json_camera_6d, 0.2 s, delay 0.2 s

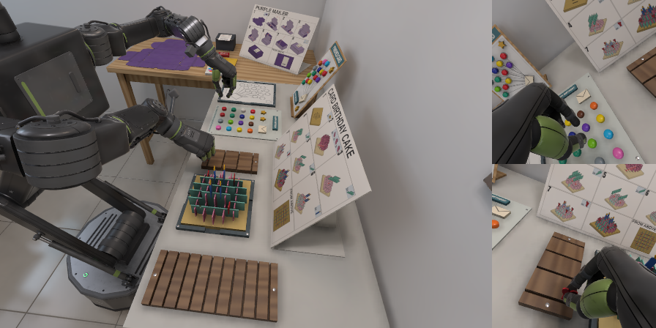R -128 -36 784, 7 47 88, 98 14 -15, 0, tips 15 41 124, 16 54 126, 6 44 69, -10 41 61, -22 40 55. L -78 -254 868, -6 72 69, -99 -10 3, 3, tips 15 -34 125, 16 -60 125, 7 -44 74, -10 -40 66, -21 -39 59. Base. Camera 591, 5 -71 -70
{"right": {"position": [-0.128, -0.036, 0.784], "rotation": [0.195, -0.873, 0.447, 0.979, 0.143, -0.148], "gripper": 0.000, "thumb": [0.015, 0.041, 0.124], "index": [0.016, 0.054, 0.126], "middle": [0.006, 0.044, 0.069], "ring": [-0.010, 0.041, 0.061], "little": [-0.022, 0.040, 0.055]}, "left": {"position": [-0.078, -0.254, 0.868], "rotation": [-0.093, 0.684, -0.723, -0.994, -0.105, 0.028], "gripper": 0.003, "thumb": [0.015, -0.034, 0.125], "index": [0.016, -0.060, 0.125], "middle": [0.007, -0.044, 0.074], "ring": [-0.010, -0.040, 0.066], "little": [-0.021, -0.039, 0.059]}, "base": [0.000, 0.000, 0.000]}

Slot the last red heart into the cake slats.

{"right": {"position": [-0.124, -0.036, 0.707], "rotation": [0.187, -0.875, 0.446, 0.980, 0.136, -0.144], "gripper": 0.000, "thumb": [0.015, 0.045, 0.123], "index": [0.017, 0.050, 0.125], "middle": [0.006, 0.044, 0.069], "ring": [-0.010, 0.041, 0.061], "little": [-0.021, 0.040, 0.055]}, "left": {"position": [-0.078, -0.254, 0.868], "rotation": [-0.093, 0.684, -0.723, -0.994, -0.105, 0.028], "gripper": 0.003, "thumb": [0.015, -0.034, 0.124], "index": [0.016, -0.060, 0.126], "middle": [0.007, -0.044, 0.074], "ring": [-0.010, -0.040, 0.066], "little": [-0.022, -0.039, 0.059]}, "base": [0.000, 0.000, 0.000]}
